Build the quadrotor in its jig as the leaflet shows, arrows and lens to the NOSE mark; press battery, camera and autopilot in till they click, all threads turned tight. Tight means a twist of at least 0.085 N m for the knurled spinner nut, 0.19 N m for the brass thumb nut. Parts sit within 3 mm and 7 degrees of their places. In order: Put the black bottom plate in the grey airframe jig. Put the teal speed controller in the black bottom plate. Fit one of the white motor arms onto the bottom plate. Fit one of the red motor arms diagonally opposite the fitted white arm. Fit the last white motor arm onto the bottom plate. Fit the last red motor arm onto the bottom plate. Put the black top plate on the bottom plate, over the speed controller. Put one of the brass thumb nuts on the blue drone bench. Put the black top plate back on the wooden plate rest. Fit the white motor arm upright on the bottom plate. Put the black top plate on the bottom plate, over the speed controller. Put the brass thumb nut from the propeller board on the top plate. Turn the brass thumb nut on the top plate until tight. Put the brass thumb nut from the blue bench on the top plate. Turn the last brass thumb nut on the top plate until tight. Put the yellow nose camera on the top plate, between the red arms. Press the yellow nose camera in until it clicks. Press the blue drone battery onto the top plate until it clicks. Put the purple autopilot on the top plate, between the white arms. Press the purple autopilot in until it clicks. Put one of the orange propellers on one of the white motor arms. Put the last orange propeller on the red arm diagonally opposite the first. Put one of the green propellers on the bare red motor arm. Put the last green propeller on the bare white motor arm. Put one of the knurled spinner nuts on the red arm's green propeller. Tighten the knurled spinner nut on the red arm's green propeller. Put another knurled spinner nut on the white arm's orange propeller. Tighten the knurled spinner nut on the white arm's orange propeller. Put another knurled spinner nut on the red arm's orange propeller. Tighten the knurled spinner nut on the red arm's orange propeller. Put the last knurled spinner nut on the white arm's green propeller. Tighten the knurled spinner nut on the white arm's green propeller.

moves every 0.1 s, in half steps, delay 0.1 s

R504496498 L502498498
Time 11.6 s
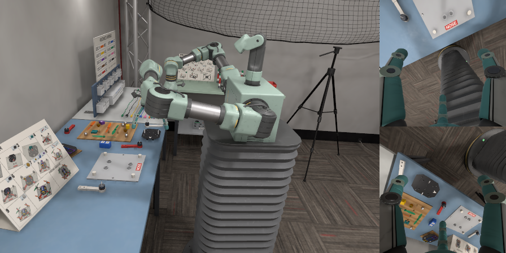C524 R482641646500600500506500400142t500418647i571541647m429541647e545561670 L466625537500600500494500600142t500582647i571459647m429459647e482576469

hold
R504496500
R506498504500502500500
R508498510500504502500
R510498516500506502500
R512498522500508502500
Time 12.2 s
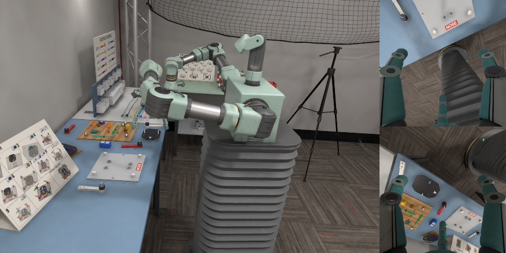C524 R482641648500600500504500400142t500418647i571541647m429541647e547562671 L466625537500600500494500600142t500582647i571459647m429459647e482576469

R514498526500508502500
R518502530500510502500
R520504532498510502500
R522508532498512502500
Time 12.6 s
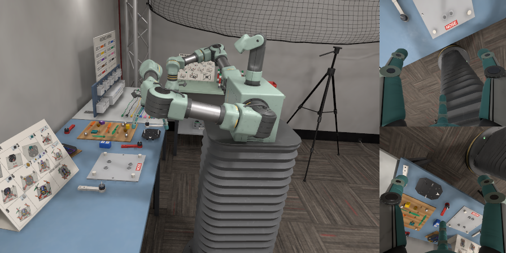C524 R484641652499600499499499400142t500418647i571541647m429541647e551564672 L466625537500600500494500600142t500582647i571459647m429459647e482576469

R522510532496512502500
R522514532496512502500e526530512
R522518530494512502500e528540514
R522522528494512502500e526546514
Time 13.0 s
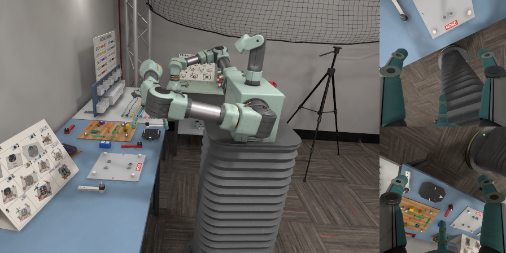C524 R486643657497600497494497400142t500418647i571541647m429541647e555567674 L466625537500600500494500600142t500582647i571459647m429459647e482576469

R520528522494510500500e520552514
R518530516494510500500e514556512
R512534510492508500500e510562512
R508536504492506500500e504562510
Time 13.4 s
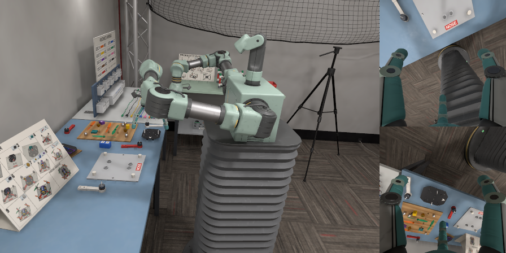C524 R489648661497600494488493401142t500418647i571541647m429541647e559573676 L466625537500600500494500600142t500582647i571459647m429459647e482576469

R502538498492504500500e500568510
R498538492492500498500e492564508
R490536486e482562506
R484534482494496498500e474556504
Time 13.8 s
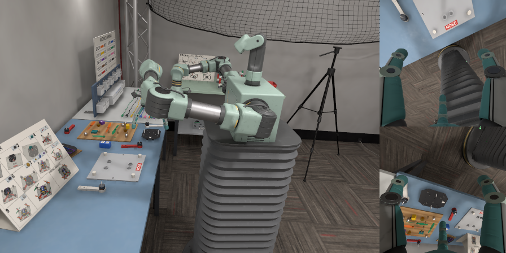C524 R489654661497599489486488402142t500418647i571541647m429541647e560582677 L466625537500600500494500600142t500582647i571459647m429459647e483576469

R480532478494496498500e466552500
R476528476496494498500
R472522474498492498500
R468518474500490500500e456542495 L504496498
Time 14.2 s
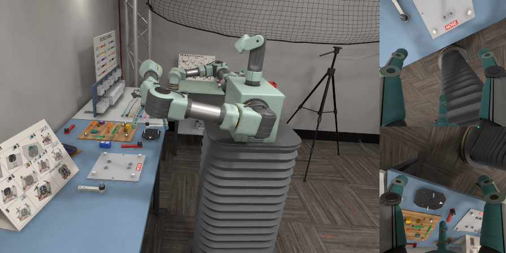C524 R486660657499599486488486402142t500418647i571541647m429541647e556590677 L466625537500600500494500600142t500582647i571459647m429459647e483576469

R466512474502490500500
R464506476504490500500e450518491 Le500498504
R464502476504490500500e448508489 Le500500504
R464496480506488500500e448500491
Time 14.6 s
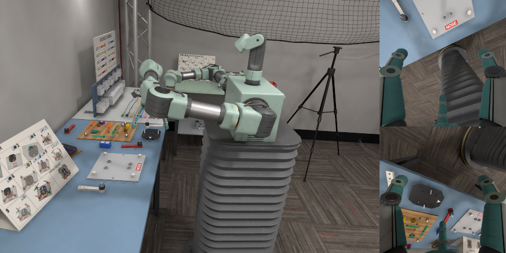C524 R480662654500599486493486401142t500418647i571541647m429541647e549596676 L466625537500600500494500600142t500582647i571459647m429459647e482575469

R460490482508488500500e442496489
R460484484510488500500e448492489
R466482488510490500500e450488489
R470480492510492502500e458486490
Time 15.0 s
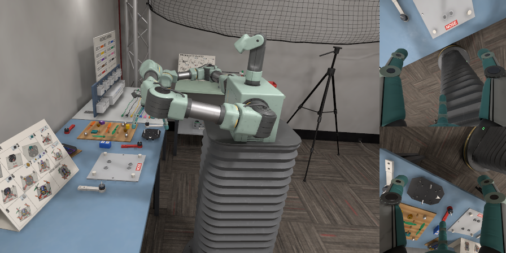C524 R474661651501599490499490401142t500418647i571541647m429541647e543595675 L466625537500600500494500600142t500582647i571459647m429459647e483576469

R474480496510492502500e462486492
R478480498510494502500e466488492
R480480498510494500500e470488492
R484482498510496500500e472486492 Le500500504
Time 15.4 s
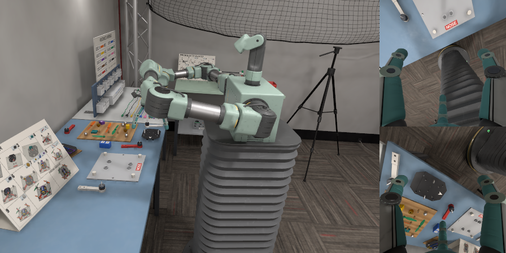C524 R470659651500600496503496400142t500418647i571541647m429541647e537593673 L466625537500600500494500600142t500582647i571459647m429459647e483576469

R486482500508496500500e476486492
R490486498e482488492
R494488500504498500500
hold
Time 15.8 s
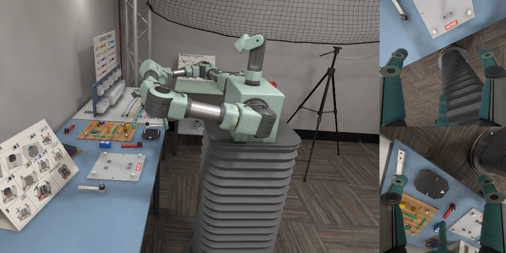C524 R467657651500600499505499400142t500418647i571541647m429541647e535591672 L466625537500600500494500600142t500582647i571459647m429459647e483575469

hold
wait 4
R504494496
R504492496
hold
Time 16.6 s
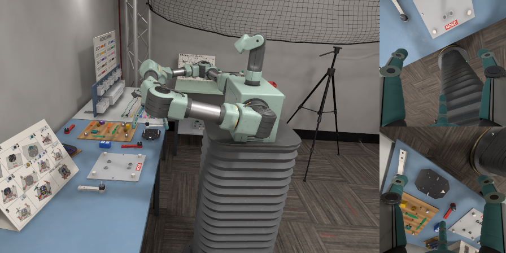C524 R467656651501600500505500400142t500418647i571541647m429541647e534590672 L466625537500600500494500600142t500582647i571459647m429459647e483575469

R504494496
hold
hold
hold
R496518500 L498498486500496500500
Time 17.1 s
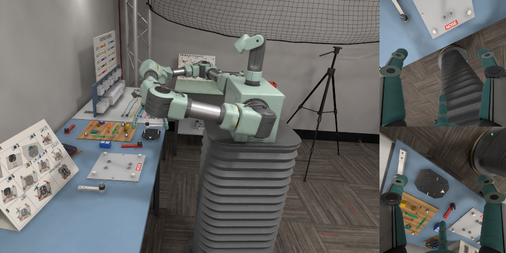C524 R467656651500600500505500400142t500418647i571541647m429541647e534590672 L466625537500600500494500600142t500582647i571459647m429459647e483575469

R488542504500502502500 L492498472500494500500
R468572514500504502500 L485498450500488500500
R450590519500508502500 L479498432500484500500
R438598525500510502500 L471498400500476500500
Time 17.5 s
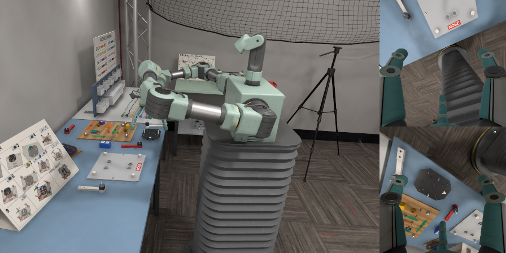C524 R463665653500600500504500400142t500418647i571541647m429541647e531593671 L464625532500600500489500599142t500582647i571459647m429459647e483575464

R434596527502510502500 L465498372500468500500e521510398
R448584523502508502500 L466496346500462500500e531512380
R464566516 L472496332500458500500
R484544506 L482498326500458500500
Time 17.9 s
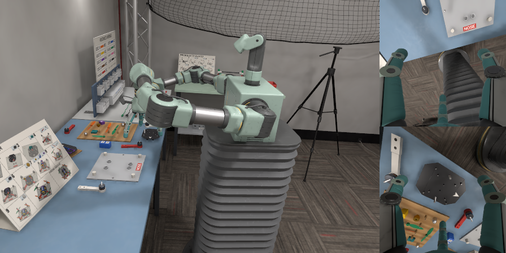C524 R454679657500600500499500400142t500418647i571541647m429541647e521598666 L458625511500600500471500596142t500582647i571459647m429459647e487577447

R494524502 L492498324500458500500
L502498324500458500500
R502502500 L512498324500456500500
L522498324498456500500
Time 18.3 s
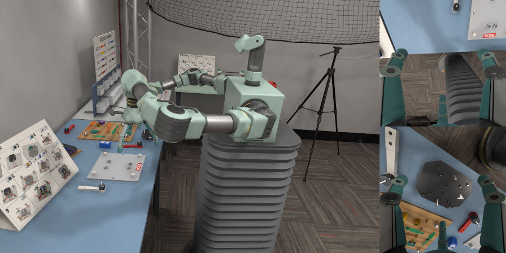C524 R453683657499600500499500400142t500418647i571541647m429541647e520600665 L457625484500600500450500587142t500582647i571459647m429459647e498578427

L530498326498456500500
L540496328498456500500
L550498331500454500500e603514403
L562498335500454500500e609516409
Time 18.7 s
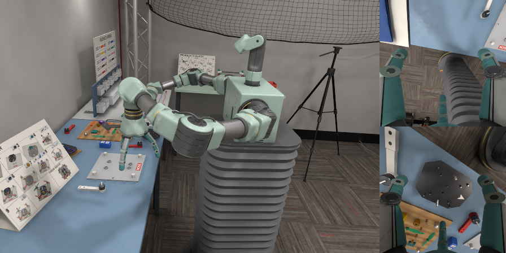C524 R453683657499600500499500400142t500418647i571541647m429541647e520600665 L461625460500600500433500574142t500582647i571459647m429459647e509578413

L572498337500454500500e615522415
L582498343498454500500e621518423
L590498347498454500500
L600498355498454500500
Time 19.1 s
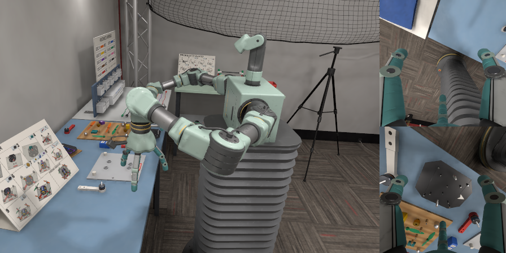C524 R453683657499600500499500400142t500418647i571541647m429541647e520600665 L473625432500600500415500553142t500582647i571459647m429459647e533581396

L608498361500454500500
L618498369500454500500
L625498375500452500500
L633498386500452498500
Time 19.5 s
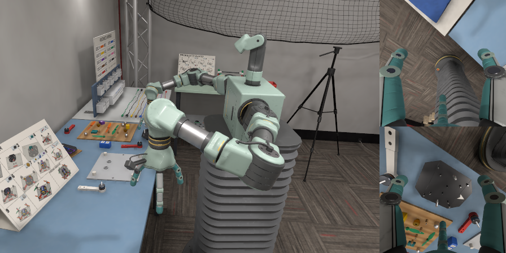C524 R453683657499600500499500400142t500418647i571541647m429541647e520600665 L491625411499600500405499530142t500582647i571459647m429459647e555585388

L639498394500452498500
L647498404500452498500
L651500414500452498500
Re496500498 L649500428498454498500e638526514
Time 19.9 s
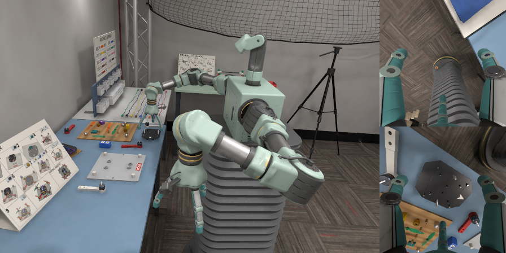C524 R453683657499600500499500400142t500418647i571541647m429541647e520600665 L512625395499600500400499505142t500582647i571459647m429459647e578592387

L641498440498456498500e632510520
Re492496496 L612496457498466498500e606492521
L582494471498476500500e578486517
Re496502498 L554496485500484500500e552484515
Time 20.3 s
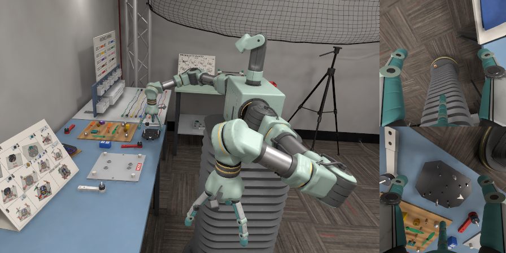C524 R453682657499600500499500400142t500418647i571541647m429541647e519599665 L532625387500600500401500484142t500582647i571459647m429459647e597592390

L536498490500490500500e534490510
L524498494e518492506
L514498496500496500500e510494504
hold
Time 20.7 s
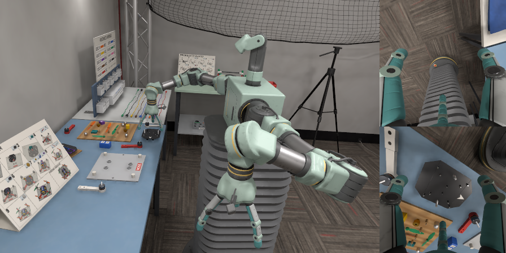C524 R453683657499600500499500400142t500418647i571541647m429541647e519600665 L536625385500600500402500480142t500582647i571459647m429459647e602591391

hold
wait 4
R502498502 L504496502
hold
hold
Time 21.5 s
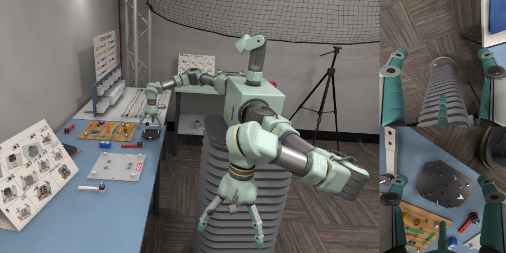C524 R453683657499600500499500400142t500418647i571541647m429541647e519600665 L536625385500600500402500479142t500582647i571459647m429459647e602591392

hold
hold
R504520502 L502498500
R504542502498502498500
R504564500
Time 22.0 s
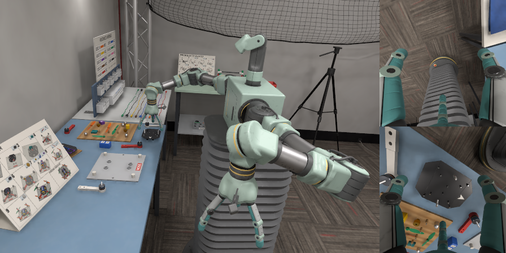C524 R453684657499600500499500400142t500418647i571541647m429541647e519601664 L537625385500600500402500479142t500582647i571459647m429459647e602591392

R502570500
R504554500500500500500
R504534500
hold
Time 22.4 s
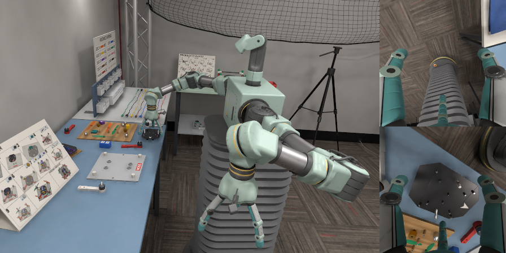C524 R453694657501600500498500400142t500418647i571541647m429541647e517606662 L536625385500600500402500479142t500582647i571459647m429459647e602591392

hold
hold
Rt500504500i497498500m503498500
Rt500505500i496498500m504498500
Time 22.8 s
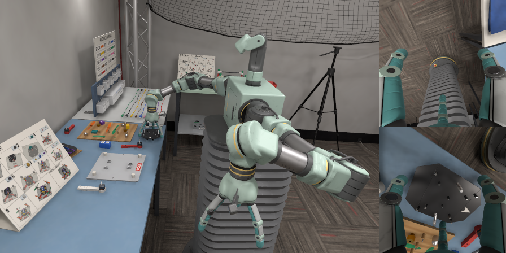C524 R453695657500600500498500400139t500422647i567539647m433539647e517606662 L536625385500600500402500479142t500582647i571459647m429459647e602591392

Ri496498500m504498500
Rt500504500i496498500m504498500
Rt500503500i496498500m504498500
Rt500503500i497498500m504498500
Rt500499500i499499500m501499500
Rt500503501i494497502m506497502
Rt500507502i489494503m511494503
Rt500509502i487493503m513493503
hold
Ri488495503
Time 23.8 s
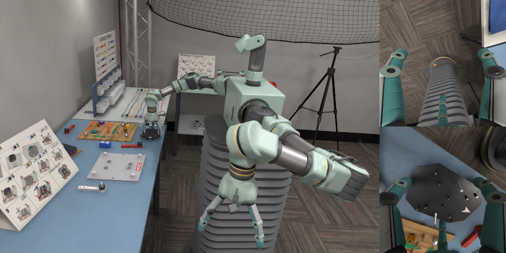C524 R453695657500600500498500400131t500427647i564536648m436536647e517606662 L536625385500600500402500479142t500582647i571459647m429459647e602591392

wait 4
R502484500
R500470498
R496448488500494500500
R490432470500486500500
R481426438500470500500
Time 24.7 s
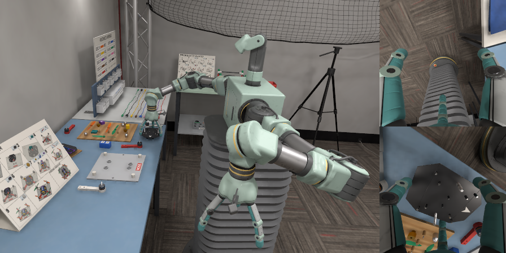C524 R453692657500600500498500400131t500427647i564536648m436536647e517604663 L536625386500600500402500479142t500582647i571459647m429459647e602591392

R469428404500456500500
R459440376500442500500
R454452357500436500500
R450466349500430500500e417482435
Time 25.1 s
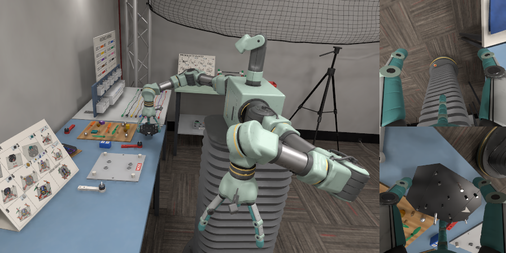C524 R448681642500600500522500402131t500427647i564536648m436536647e511599659 L537625386500600500402500479142t500582647i571459647m429459647e602591392

R450476345500430500500
R448486345500428500500
R450492345498428500500i488495502m513495503
R448498345498428500500
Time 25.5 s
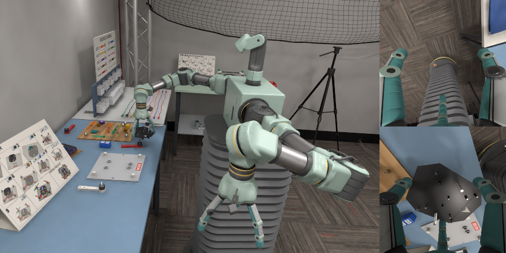C524 R441677622500600500553500415130t500427647i564536648m436536647e501597651 L536625385500600500402500479142t500582647i571459647m429459647e602590392

R450502343498428500500
R450506345500428502500
R450512345500428502500
R450518345500428502500
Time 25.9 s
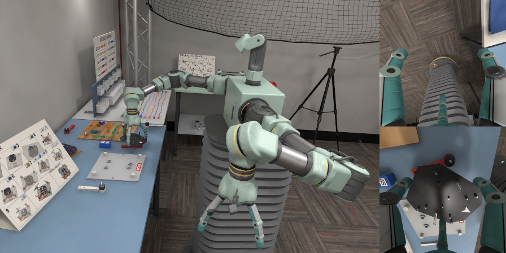C524 R433678597501600500581499442130t500427647i564536647m436536647e489598635 L536625385500600500402500479142t500582647i571459647m429459647e602590392

R450522347500430500500
R454528357500434500500
R459532374498440500500
R471540406498454502500
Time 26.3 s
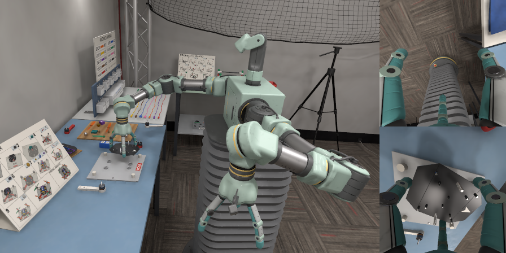C524 R423682571501600501598499480130t500427647i564536647m436536647e477602607 L536625385500600500402500479142t500582647i571459647m429459647e603590392

R481540438498470502500
R490532468
R496520486500494502500
R500508498i487496503
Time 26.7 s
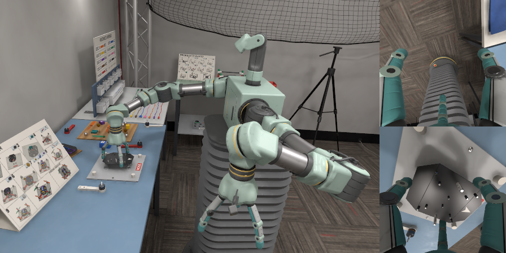C524 R420688560501600500600499497130t500427647i564536647m436536647e476607596 L536625385500600500402500479142t500582647i571459647m429459647e603590392

hold
hold
hold
hold
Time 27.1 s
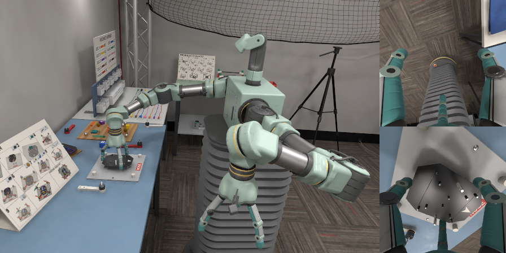C524 R420689560500600500600500497131t500427647i563537648m436536647e476608596 L536625385500600500402500479142t500582647i571459647m429459647e603590392

hold
hold
R504496504
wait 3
Ri487495502m514496502
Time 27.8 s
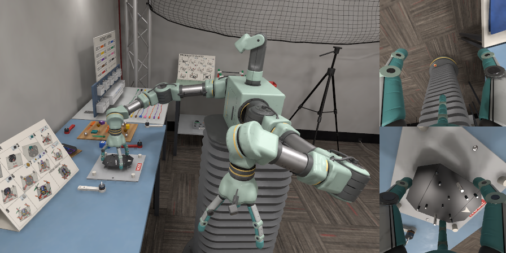C524 R420689560500600500600500497131t500427647i563537648m437537647e476607596 L536625385500600500402500479142t500582647i571459647m429459647e603590392

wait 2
R504500498500498500500
R504504496
R504508496500496500500
R502510500
R502510502
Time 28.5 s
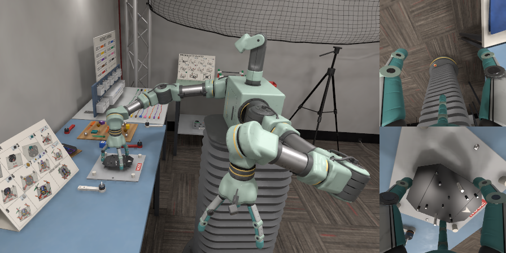C524 R420690559500600500600500499131t500427648i564537647m437537647e476608595 L536625385500600500402500479142t500582647i571459647m429459647e603590392

R502510502
R502510502
R502510502
R504508502
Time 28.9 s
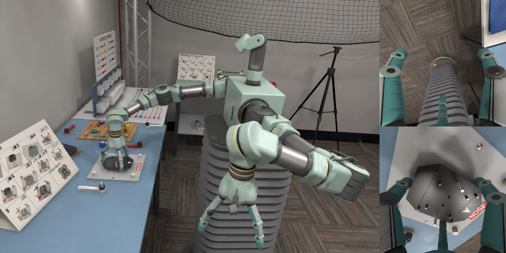C524 R420692560500600500600500499131t500427648i564537647m437537647e477610594 L536625385500600500402500479142t500582647i571459647m429459647e603590392

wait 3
Rt500504502i487496503m512495503
Rt500501501i492498502m507497502
Rt500499501i500501502m499501502
Rt500494499i505503500m495503500
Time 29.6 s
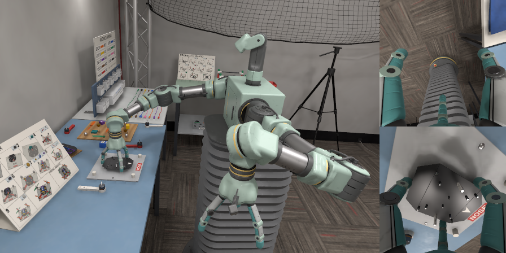C524 R420693560500600500600500499133t500426648i565537648m436538647e477610594 L537625385500600500402500479142t500582647i571459647m429459647e603590392

Ri506504499m494503499
Rt500494499m495502499
Rt500496499
hold
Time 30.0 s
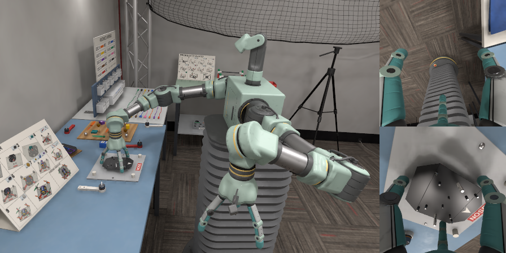C524 R420694560500600500600500499142t500419647i570541647m429541647e477610594 L536625385500600500402500479142t500582647i571459647m429459647e603590392

Ri501500500
R502490502
R502480502
R502466506t500509500i493495500m507496500
R504454514500498500500t500513500i489494500m510494500
